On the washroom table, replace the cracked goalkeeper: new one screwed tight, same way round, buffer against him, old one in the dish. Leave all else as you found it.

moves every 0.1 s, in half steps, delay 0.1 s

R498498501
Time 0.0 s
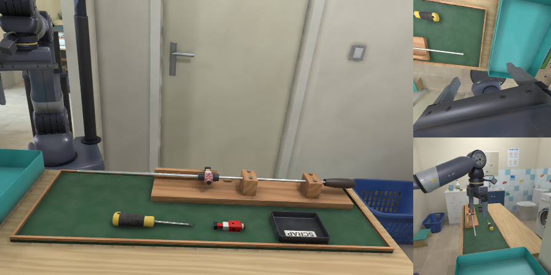C524 R394567440500600499410500456110e364532515

R498494501
R498484501e500484500
R498468501e500466500
R498454501e500458500
R500448500e501460497
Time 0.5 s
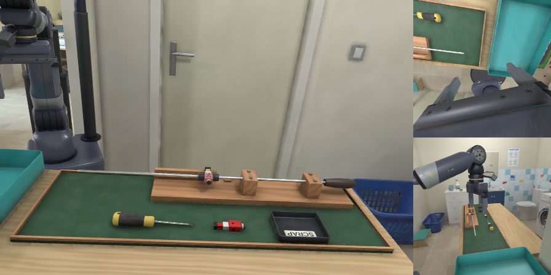C524 R393561440500600499410500456110e364527515

R500450500e501460497
R500458500e500460500
R498460501e500460500
R498460501e500460500
R498460501e500458500
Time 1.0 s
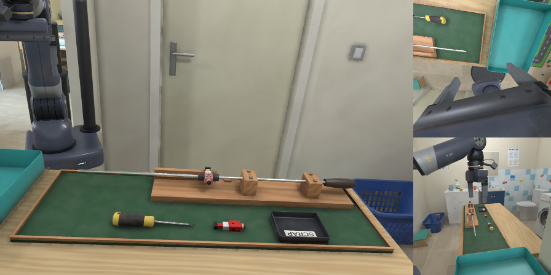C524 R394549440500600499410500456110e364516515

R498462501e498458501
R498468501e498458504
R497482499e498470504
hold
hold
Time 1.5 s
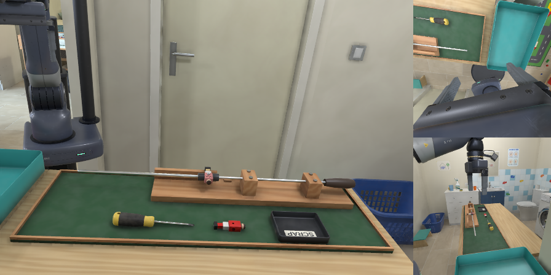C524 R393542440500600499410500456110e364507515

hold
hold
hold
B501503499
B503509498
B505517497
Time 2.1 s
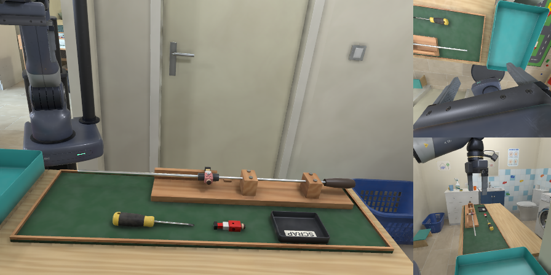C524 R394542440500600499410500456110e366508516

B508525496
B510532494
B512539492
B514545491
B517551490
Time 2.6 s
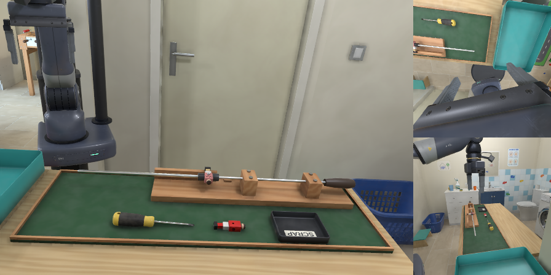C524 R409542442500600499409500458110e384508518

B519557489
R503500501 B520561488
B520564487
B521566487
B522567487
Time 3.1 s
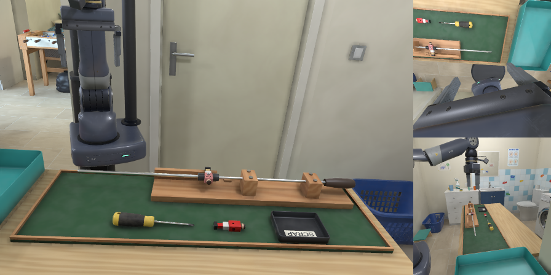C524 R434542444500600499408500462110e410508521

B522567487
B522567487
B521564487
B520561488
B519559488
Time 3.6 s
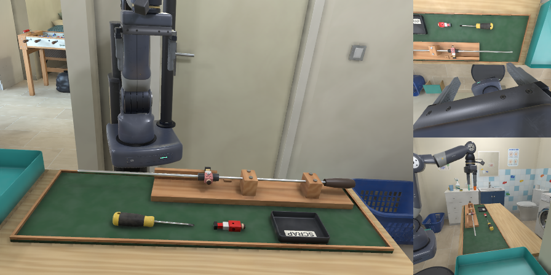C524 R467542445500600499406500466110e446508523

B518555489
B516549491
B514543492
B511535493
B509528494
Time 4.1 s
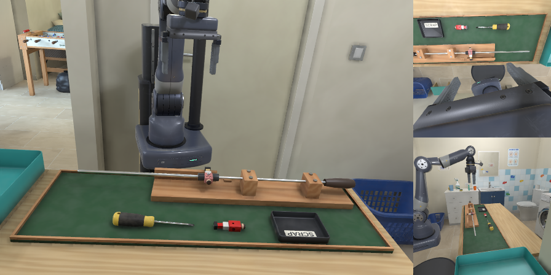C524 R494542444500600499405500470110e478508523

B507522496
B504513498
hold
hold
hold
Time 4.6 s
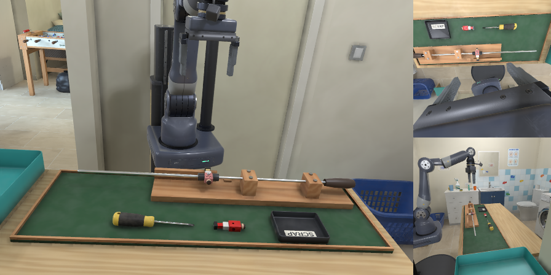C524 R501542444500600499404500471110e484508523

hold
hold
hold
R499516503500514500460
R501536502500532500460
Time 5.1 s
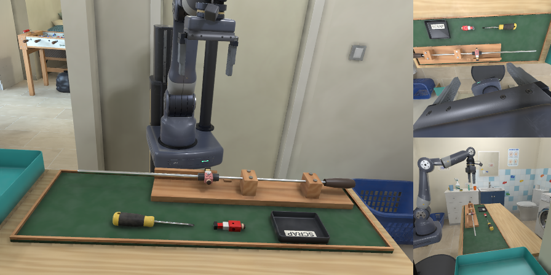C524 R501544444500600499403500475107e484507524

R504564502500554500460
R505588504500574500460
R505602504500588500460
R507604503500590500460
R508606504500592500500
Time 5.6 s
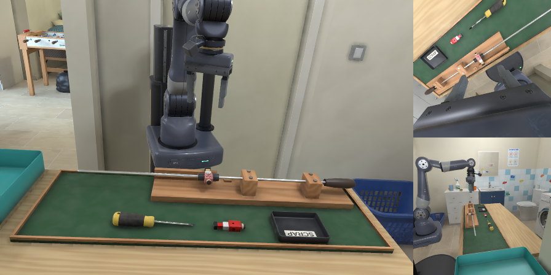C524 R503567444500600500409500542062e484507526

R506606505500592500500
R505606504500592500500
R507602503498590501500
R507592503498580501500
R505578504500568500500
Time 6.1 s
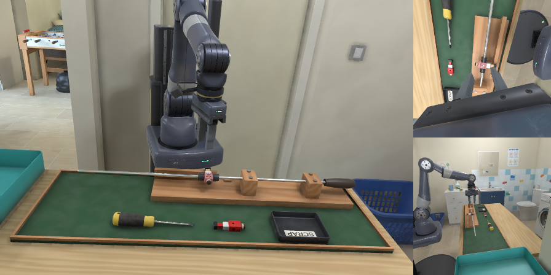C524 R505593445500600500464500593040e485508523

R502552503500548500500
R501530502499530498500
R499514503499514498500
R498504501500504500500
hold
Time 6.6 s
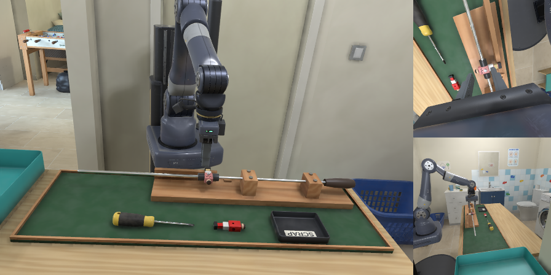C524 R505604445500600500495500600040e486509519

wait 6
R498498501
hold
hold
hold
R495512503
R490528507
R487542506500502500500
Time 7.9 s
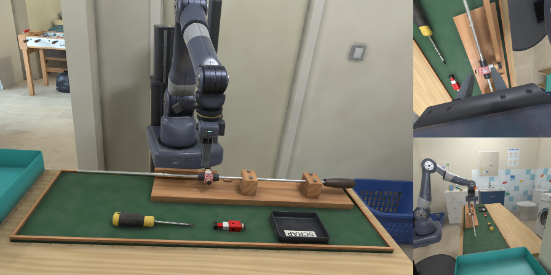C524 R505606446500600500495500600040e486509518

R487548506
R492546506
R495540503
R498532501
R498522501
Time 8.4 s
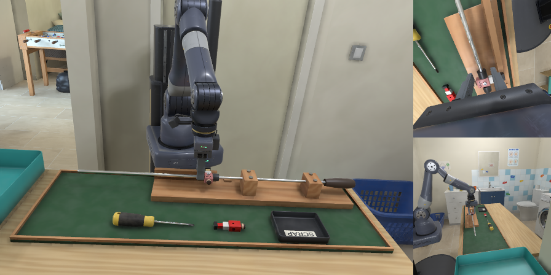C524 R502618447500600500496500600040e487511513

R499512503
hold
hold
hold
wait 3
R500500500500500500460
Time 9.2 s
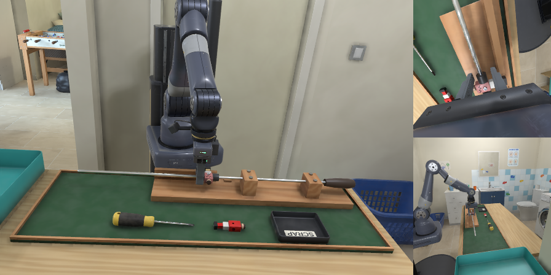C524 R502620447500600500496500600040e487511513

hold
hold
R498498501
hold
hold
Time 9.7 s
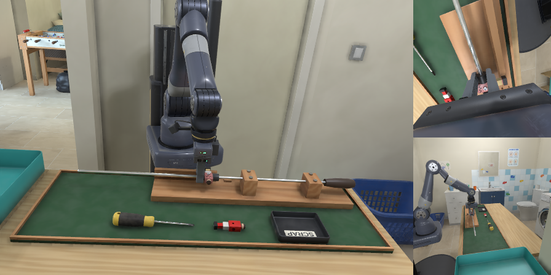C524 R503620447500600500496500600021e487511512

R488498501
R470498499
R441500499
R410500496
R393498495
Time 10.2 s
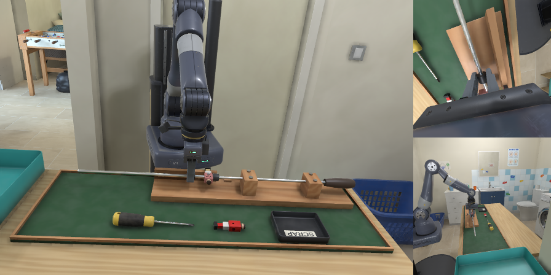C524 R490620446500600500496500600021e483511513

R386498495
R383500495
R383500495
R386500495
R383498495
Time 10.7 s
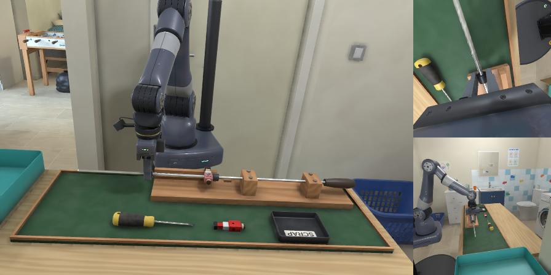C524 R459620445500600500496500600021e472512511

R385500494
R382500493
R385500494
R385500494
R390500495
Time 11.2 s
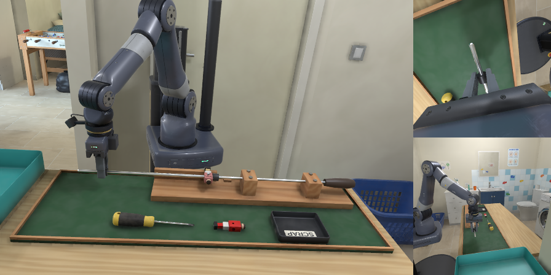C524 R427620444500600500496500600021e459516507

R396500496
R415502492498500501500
R444510485
R474522472
R493538454500500500500
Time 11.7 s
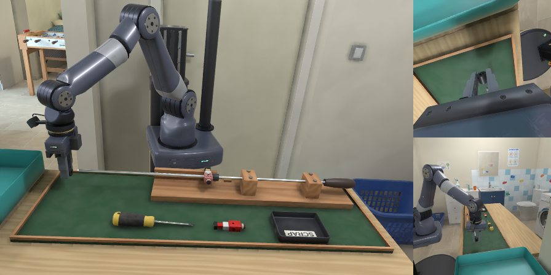C524 R408622441500600500496500600021e450521503

R503544452
R507538464
R504528481
R502522492
R502516499
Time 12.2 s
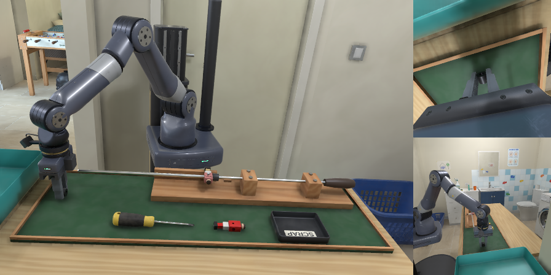C524 R408632432500600500496500600021e446530493

hold
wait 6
R500500500
hold
hold
hold
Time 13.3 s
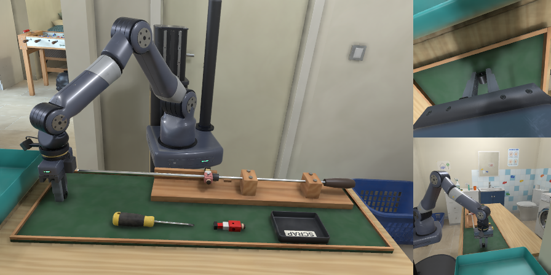C524 R408633432500600500496500600021e446530492

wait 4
R501498502500500500533
hold
hold
R500500500
hold
hold
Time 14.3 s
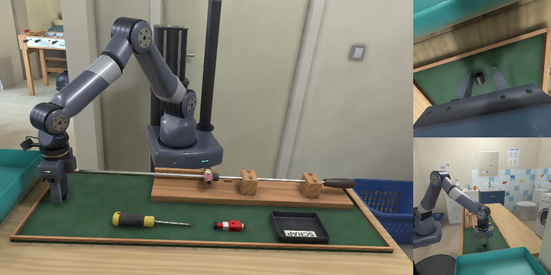C524 R408633432500600500496500600048e446530492

R501494502
R501478502
R501456502
R501428502
R501414502
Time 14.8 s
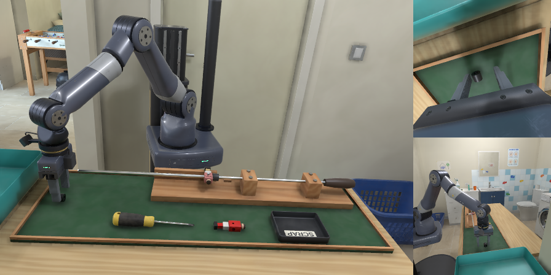C524 R408628432500600500496500600054e447528494

R504428499499500498500
R515454494500500493500
R545486481501502480500
R578508469502502467500
R604522458503500454500
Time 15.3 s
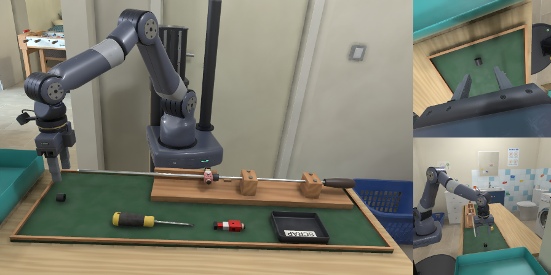C524 R415614429510599500497500600054e449526495

R619524451503500447500
R627526448501502444500
R623524450502502446500
R614520454502502450500
R592516461501502458500
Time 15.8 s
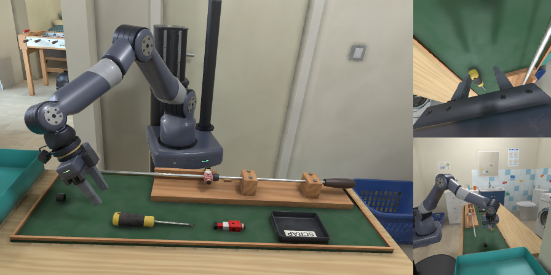C524 R444620416551586502497500600054e448536484

R564510473500502468500
R537506487499500481500
R518502495499500491500
hold
hold
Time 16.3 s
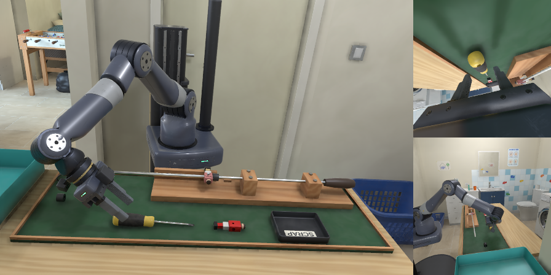C524 R459623410570571502497500600054e449544478

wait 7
R501498502
hold
hold
R501502502
R501510502500498500500
R500522500
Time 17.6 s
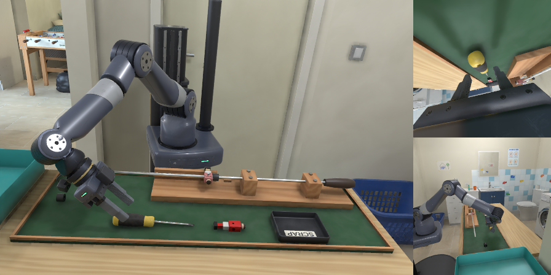C524 R460623410571571502497500600054e449544478

R497530499500498500500
R498532501500498500500
R498528501500498500500
R501520502
R501508502
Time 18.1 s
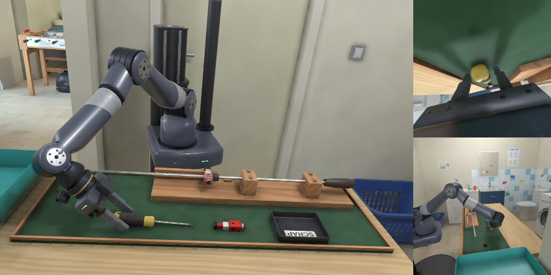C524 R459631409571571503495500600054e448549475

R501502502
hold
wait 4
R501500502500500500496
hold
R499500503500500500496
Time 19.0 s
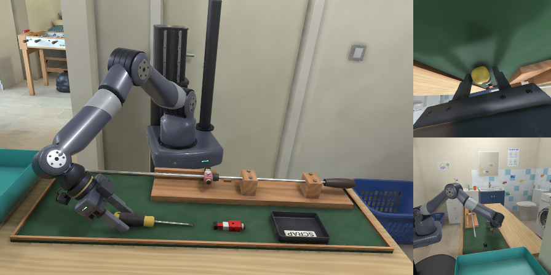C524 R459631409571571503495500600050e447549474

hold
R499500503501500502496
hold
R501500502500500500496
hold
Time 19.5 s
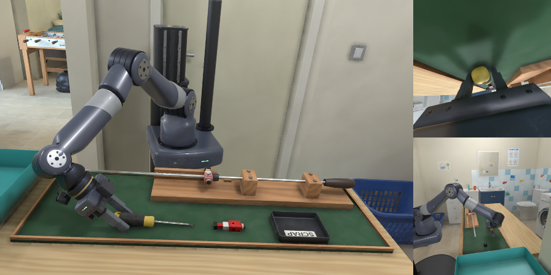C524 R459631409570571503496500600038e448549475

R501500502500500500496
hold
R502500503500500500496
hold
R501500502500500500496
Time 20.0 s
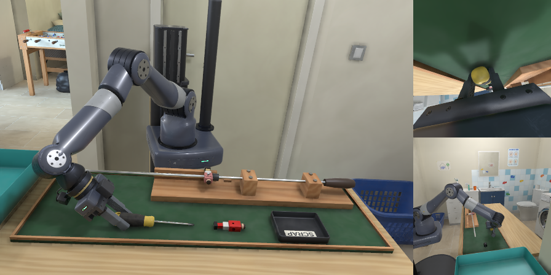C524 R459631409571571503496500600033e448549475

hold
R501490502
R501472502
R500448500495494503500
R499430496487486509500
R503426491475472517500
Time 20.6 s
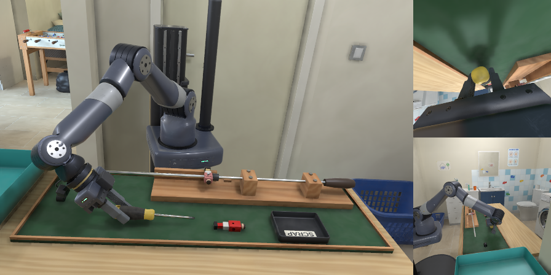C524 R459624409569572503493503600033e448546476

R510434486464456525500
R520438484458444531500
R534438486458438534500
R550436492459430535500
R563440501466428535500
